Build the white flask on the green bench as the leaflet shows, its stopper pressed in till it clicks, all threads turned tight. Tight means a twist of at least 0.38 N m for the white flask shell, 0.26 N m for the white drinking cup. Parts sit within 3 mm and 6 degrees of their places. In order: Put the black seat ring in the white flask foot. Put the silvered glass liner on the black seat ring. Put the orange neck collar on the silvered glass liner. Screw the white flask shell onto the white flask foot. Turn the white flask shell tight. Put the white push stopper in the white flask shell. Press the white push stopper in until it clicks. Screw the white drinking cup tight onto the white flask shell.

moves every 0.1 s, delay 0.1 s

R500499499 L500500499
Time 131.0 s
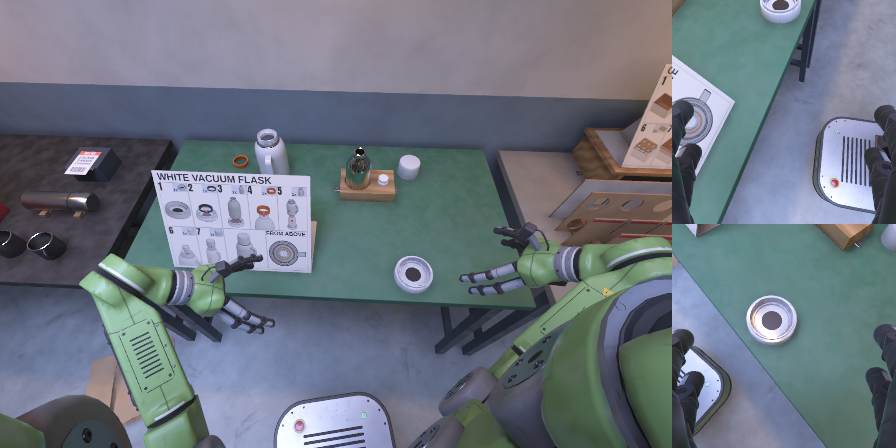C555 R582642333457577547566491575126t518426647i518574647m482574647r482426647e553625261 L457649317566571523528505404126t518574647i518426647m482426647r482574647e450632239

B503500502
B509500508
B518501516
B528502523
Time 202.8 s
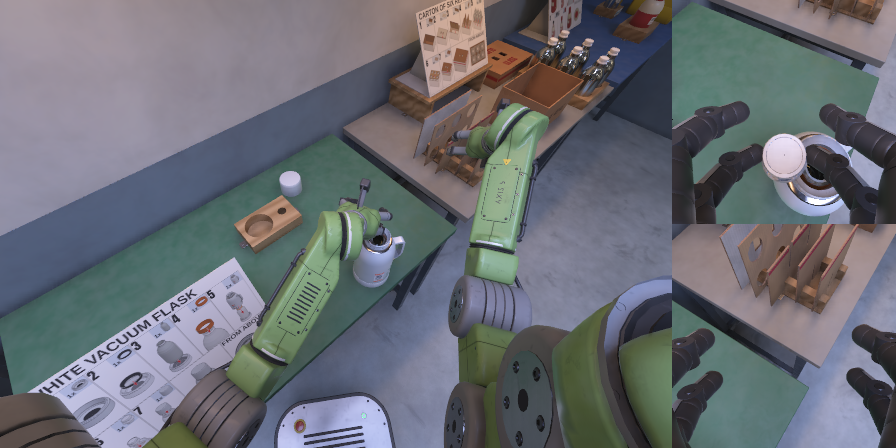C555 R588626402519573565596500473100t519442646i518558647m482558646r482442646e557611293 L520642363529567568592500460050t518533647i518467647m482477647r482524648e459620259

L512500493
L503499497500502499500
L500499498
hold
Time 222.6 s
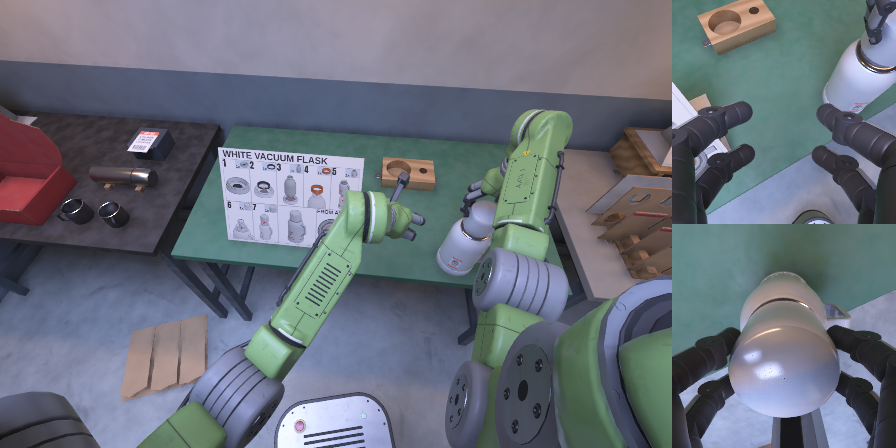C555 R593650368500600500585500448060t519463646i518538646m482540646r482461646e563599297 L535636358541573554580500440046t518531647i518469647m482469647r482531647e465615265

Ri502456484m502453483r502544485
Ri502456484m502453483r502544485
Ri502456484m502453483r502544485
Ri502456484m502453483r502544485
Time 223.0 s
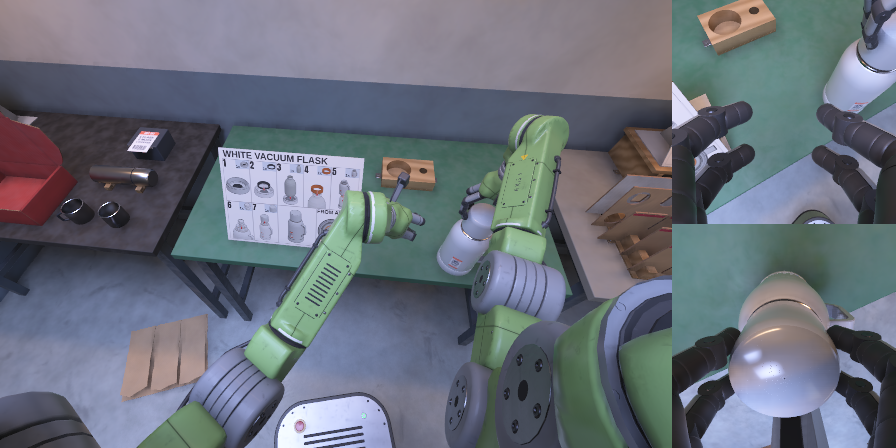C555 R593651368500600500585500448060t519462646i518538646m482540646r482461646e563600297 L535636358541573554580500440046t518531647i518469647m482469647r482531647e465615265

R499500499i502456484m502453483r502544485
R499503499i502456484m502453483r502544485
R499505498500505500500i502456484m502453483r502544485
R499508498500516500500i502456484m502453483r503544485
R499511499500529500500i503456484m502453483r503544485
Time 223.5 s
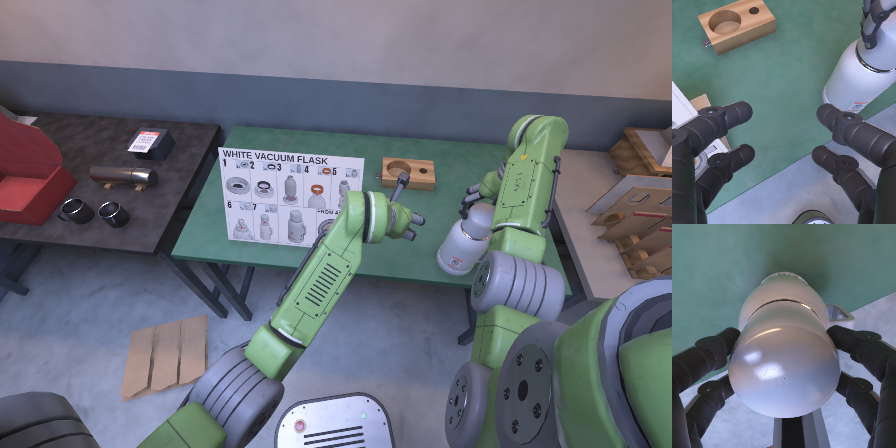C555 R593652369500600501584500445060t519462646i518538646m482540646r482461646e564600298 L535636358541573555580500440046t518531647i518469647m482469647r482531647e466615265

R499514499499542501500i503456484m502454483r503544485
R499516498499550501500
R499517498499553501500
R499518499499554501500
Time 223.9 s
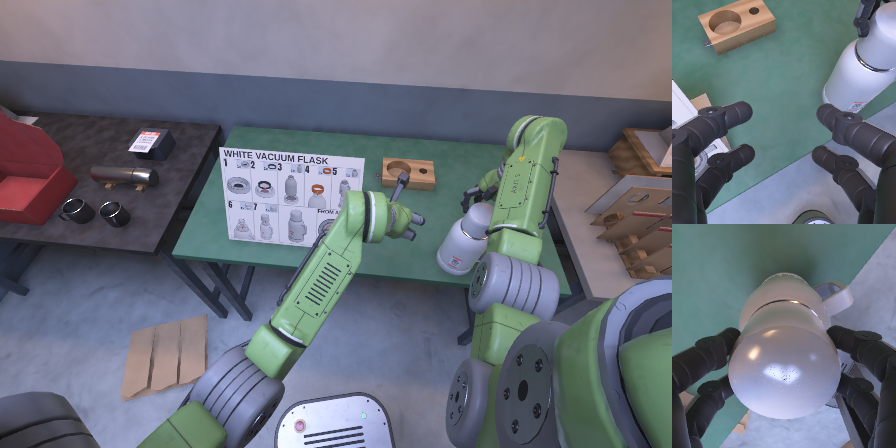C555 R594652370501600501541501409060t519462646i518538646m482540646r482461646e564604300 L535636358541573555580500440046t518531647i518469647m482469647r482531647e466615267

R499519499499554501500
R499519499499553501500
R499519499499553501500
R499519499499553501500
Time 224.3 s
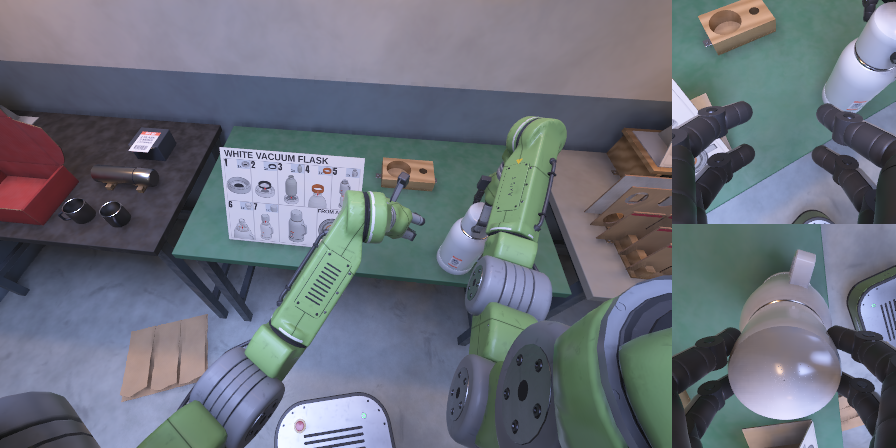C555 R594652370501600501463501407060t519463646i518538646m482540645r482461646e565608301 L535636359541573555580500440046t518531647i518469647m482469647r482531647e466615267

R499520499499554501500
R499520499499554501500
R499520500499553501500
R499520500499553501500
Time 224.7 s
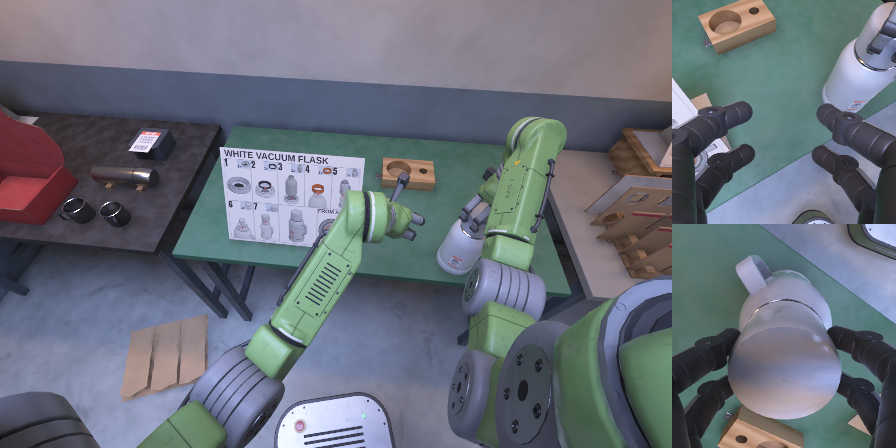C555 R594653370501600501407501462060t519462646i518538645m482540645r482461646e565611302 L535636359541573555580500440046t518531647i518469647m482469647r482531647e466615267

R499520500499553501500
R499520499499553502500
R500520499499554502500
R500520500499554501500
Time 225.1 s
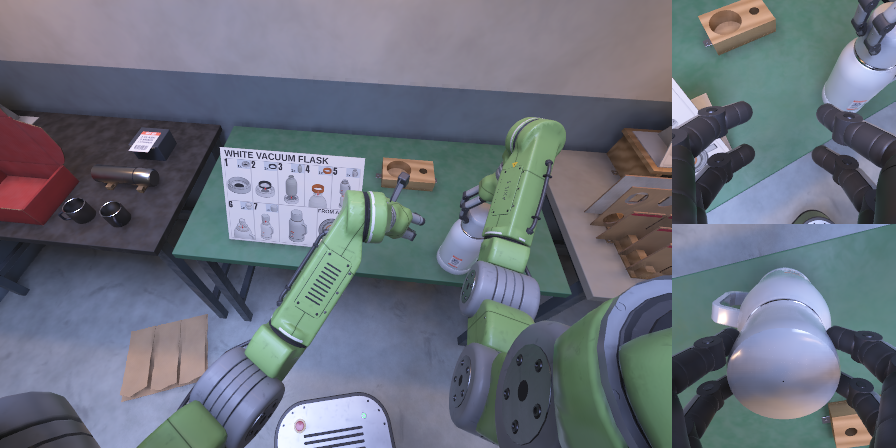C555 R594653370501600502408500539060t519462646i518537645m482539645r482461646e566615303 L535636359541573555580500440046t518531647i518469647m482469647r482531647e467615267

R500520500499553501500
R501520499499553502500
R501519499499554503500
R501519499500549502500
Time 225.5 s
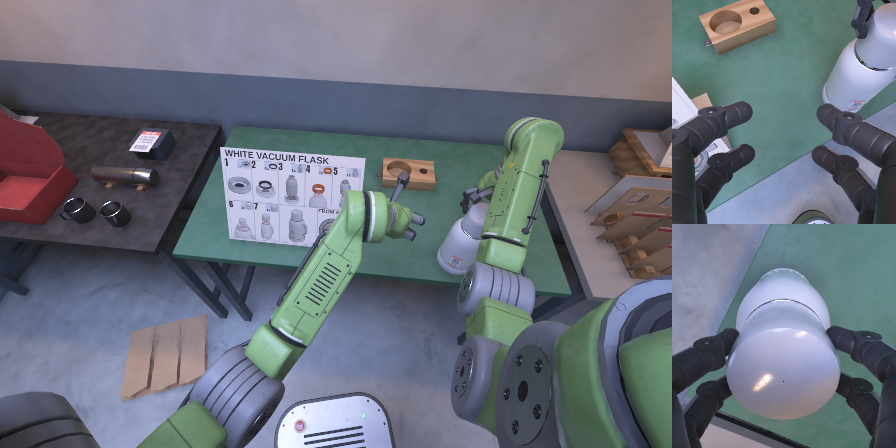C555 R594653370502600501464500593060t519462645i518537645m482539645r482460646e566618304 L536636359541573555580500440046t518531647i518469647m482469647r482531647e467615267

R501519498500538501500
R501519498500528501500
R501518498500523501500
R501518498500520501500
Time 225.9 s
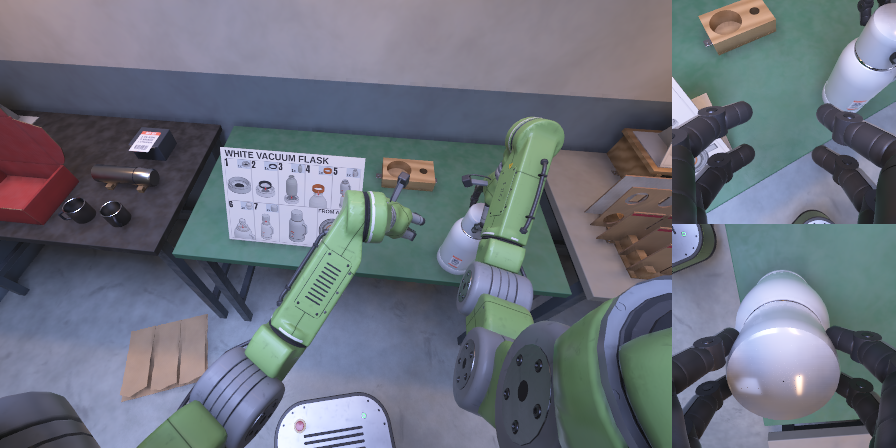C555 R594653370501600501522499598060t519462645i518537645m482539645r482460646e567620305 L535636359541573555580500440046t518531647i518469647m482469647r482531647e467615267

R501517498500519501500
R501517497499520501500
R500517497499520501500
R498517497500518502500
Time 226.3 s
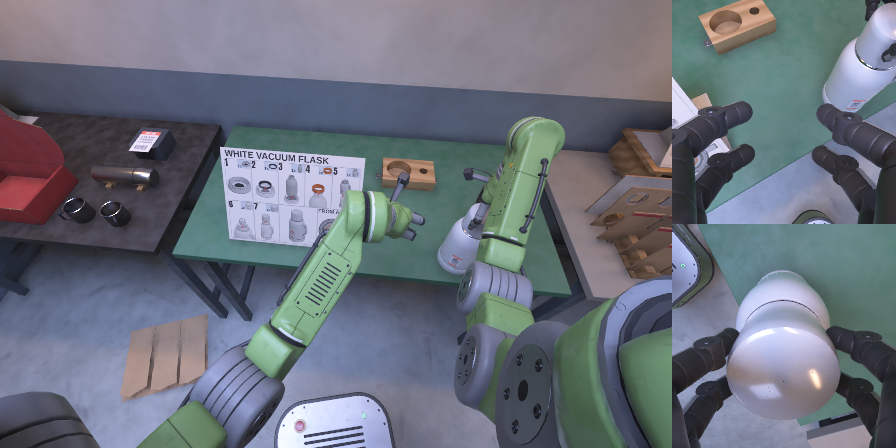C555 R595653371501600500548499588060t519462645i518537645m482539645r482460646e567620305 L535636358541573555580500440046t518531647i518469647m482469647r482531647e467615267

R497517496500514502500
R496517495500511502500
R496517496500510502500
R497517496500509502500
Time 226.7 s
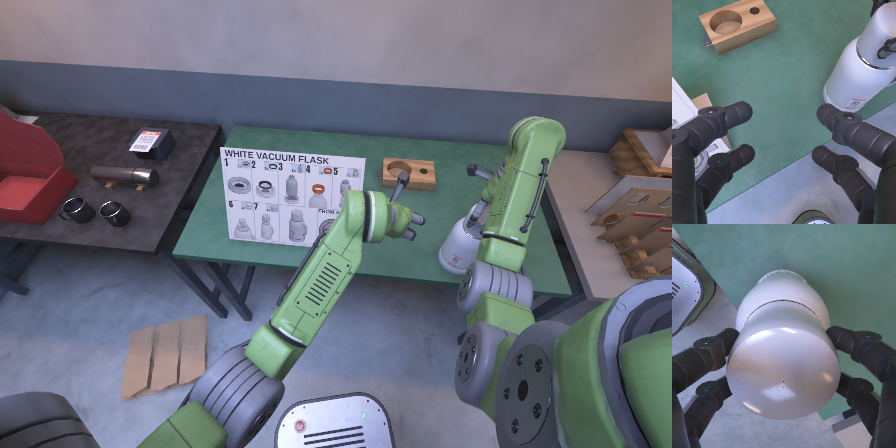C555 R595653370502600500562499578060t519462645i518537645m482539645r482460645e567620305 L536636358541573555580500440046t518531647i518469647m482469647r482531647e467615267

R496517496500509502500
R495517496499509502500
hold
hold
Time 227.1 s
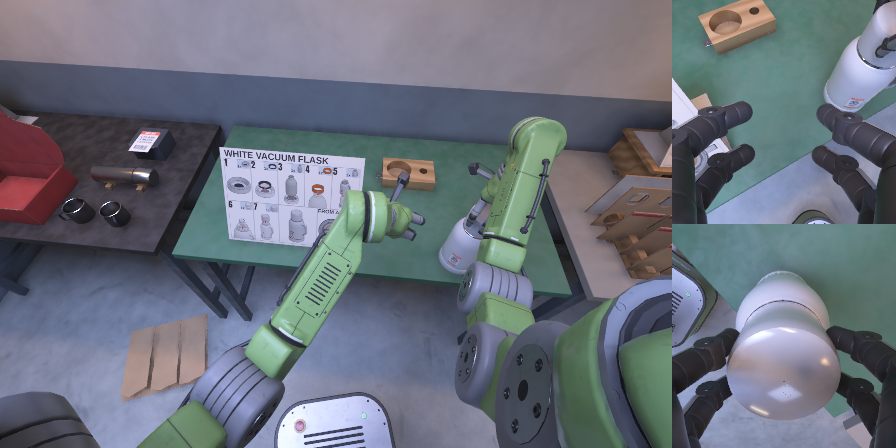C555 R595653370501600500569499573060t519462645i518537645m482540645r482460645e567620305 L535636358541573555580500440046t518531647i518469647m482469647r482531647e467615267

R497508497500502501500t500525494i500465490m500463490r500537490
R499501498500500500500t500510498i500486498m500485498r500515498
R500500498t500499500i500500501m500500501r500500501
R499497498t499499500i500501500m500501500r500499500
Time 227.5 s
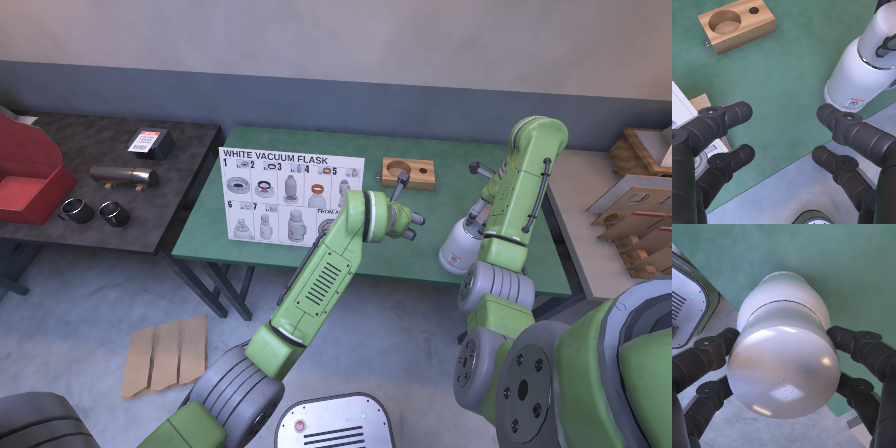C555 R594653369501600500569499572060t519462645i518538646m482540646r482460646e566619304 L535636358541573554580500440046t518531647i518469647m482469647r482531647e466615266

R498484497500501500500t499499500i500501500m500502500r500499500
R498470496501500500500t500499500i500502500m500502500r500499500
R496467487506501498500t500496500i500505500m500504500r500497500
R493475476510501496500t500490500i500511500m500510500r500491500
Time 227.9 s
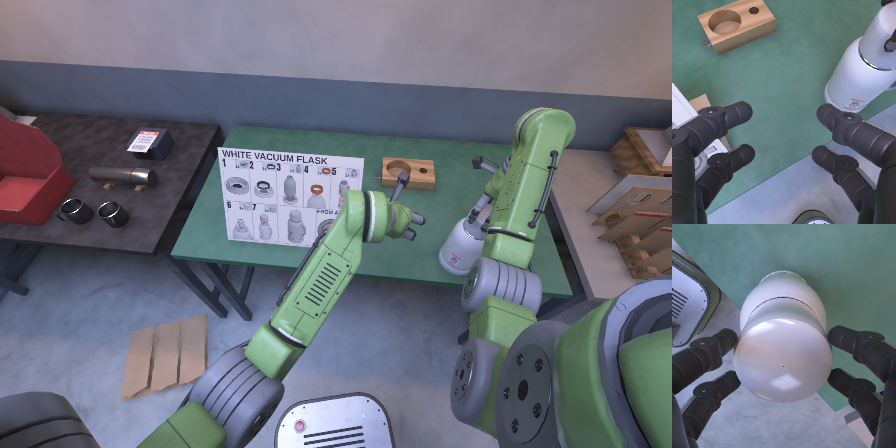C555 R594646368501600501569499572065t518459645i518540646m482542646r482457646e565612301 L535636357541573554580500440046t518531647i518469647m482469647r482531647e465615264

R491486468513501495500t500487501i500514501m500512501r500488501e483513456 Le501501501
R490494465515502494500e479520448
R490498465516502493500i500506500m500505500
R490500464516502492500 L499500499
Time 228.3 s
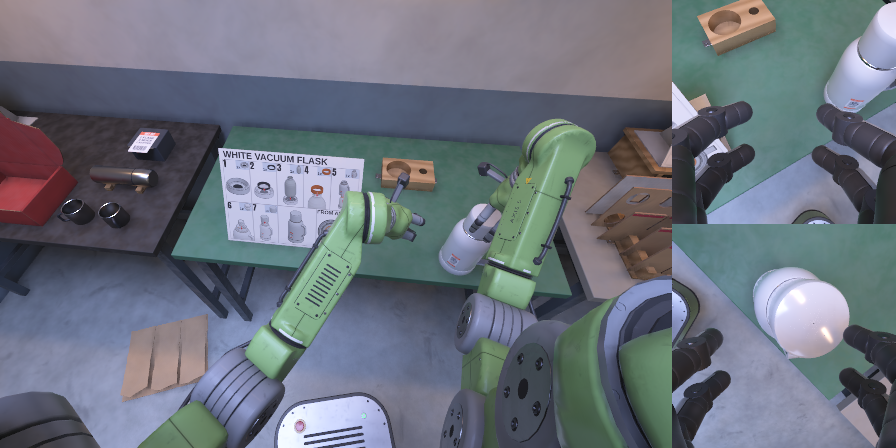C555 R591639357509598520570480569090t519447646i518553647m482553647r482447647e559617284 L535636358541573554580500440046t518531647i518469647m482469647r482531647e465616265

R490500465516502492500
R489501465515501493500
R489501465515501493500
R490500467514502493500
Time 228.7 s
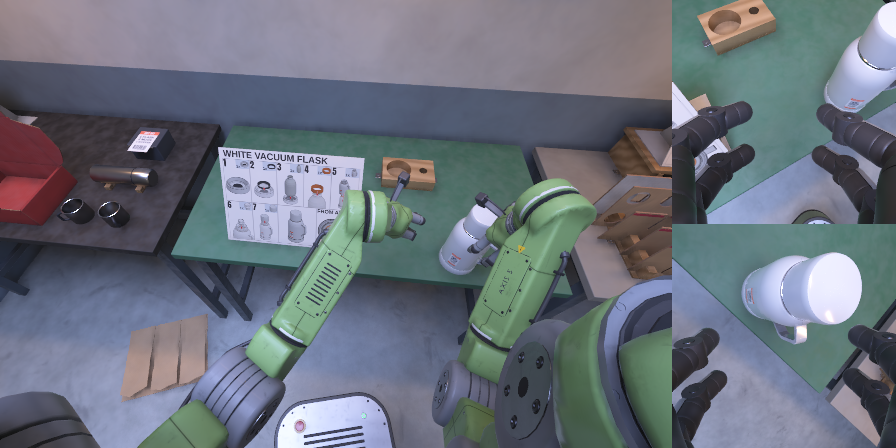C555 R588638343520588543567456559094t519445647i518555646m482555646r482445647e549630261 L535636358541573554580500440046t518531647i518469647m482469647r482531647e466616265

R492499473511502494500
R494499481508501496500
R497500490504500498500
hold
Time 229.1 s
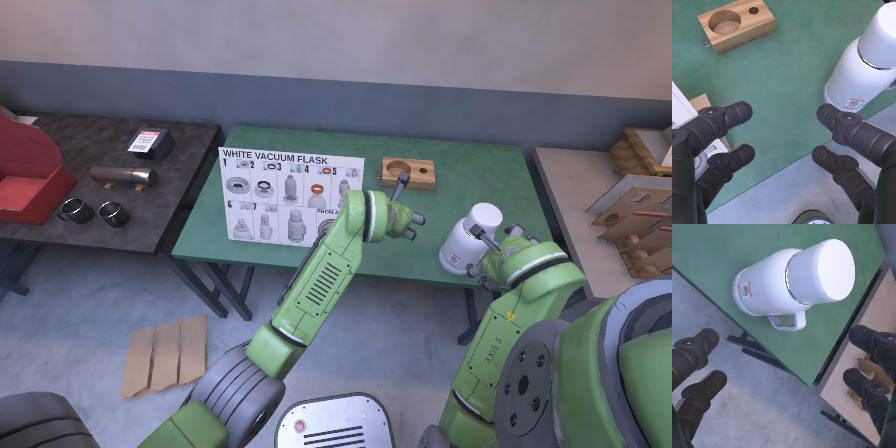C555 R585638333528577557564441549094t519445647i518555646m482555646r482445647e539634242 L535636358541573554580500440046t518531647i518469647m482469647r482531647e466616266

R500501500500500500500
hold
hold
R499499498
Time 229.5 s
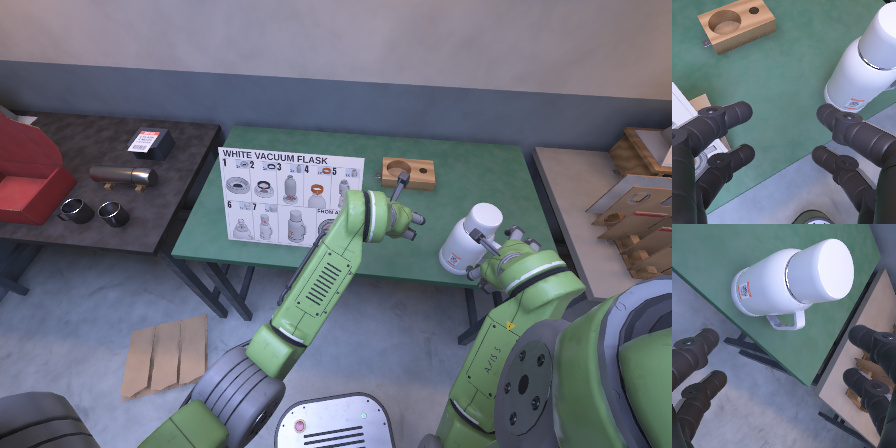C555 R584638332529577558564440548094t519445647i518555646m482555646r482445647e538634240 L535636358541573554580500440046t518531647i518469647m482469647r482531647e466616266

hold
hold
hold
hold
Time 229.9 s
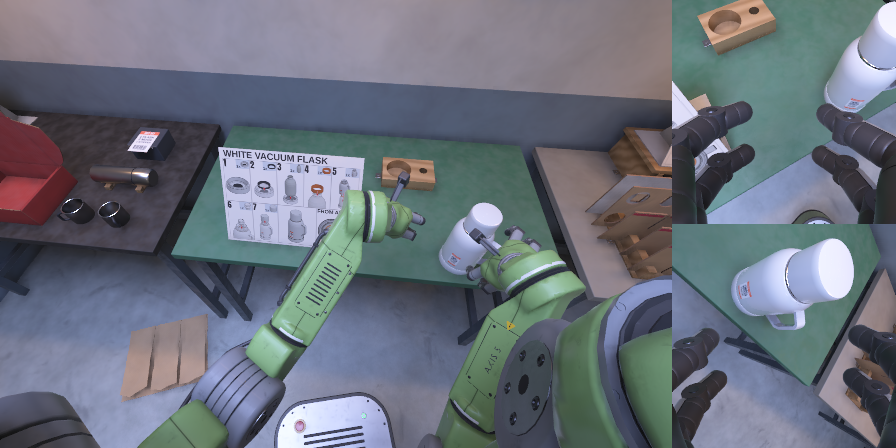C555 R585638332529577558564440548094t519445647i518555646m482555646r482445647e538634240 L535636358541573554580500440046t518531647i518469647m482469647r482531647e466616266

hold
hold
hold
hold
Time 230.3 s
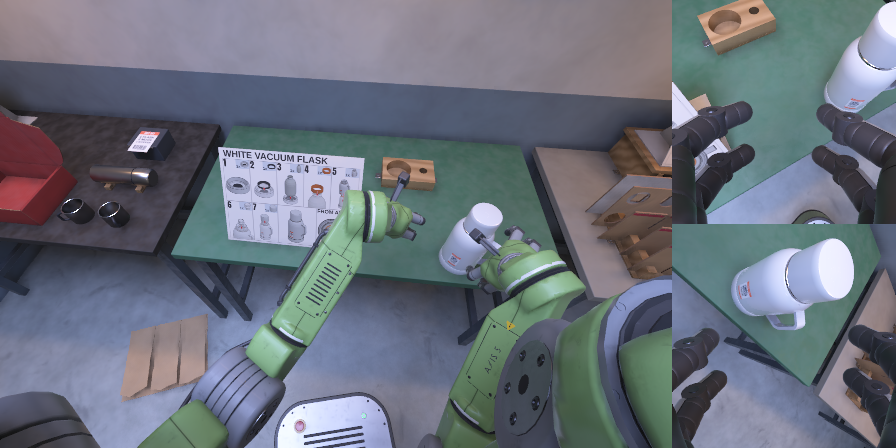C555 R584638332529577558564440548094t519445647i518555646m482555646r482445647e538634240 L535636358541573554580500440046t518531647i518469647m482469647r482531647e466616266

hold
hold
hold
hold
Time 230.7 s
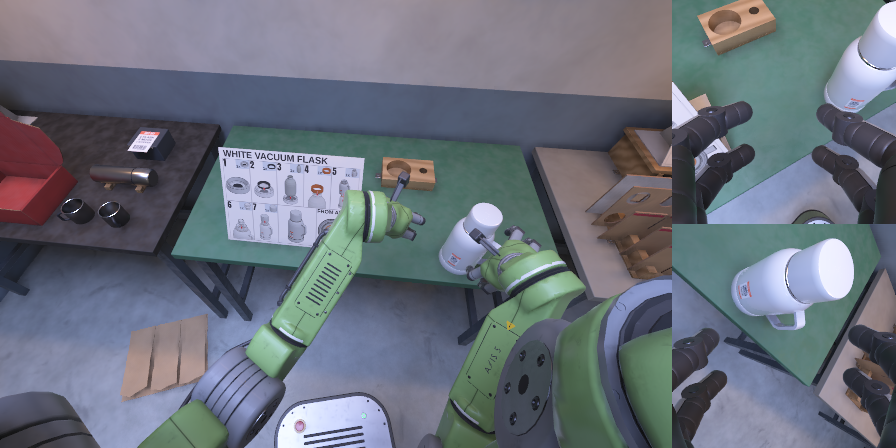C555 R584638332529577558564440548094t519445647i518555646m482555646r482445647e538634240 L535636358541573554580500440046t518531647i518469647m482469647r482531647e466616266

done
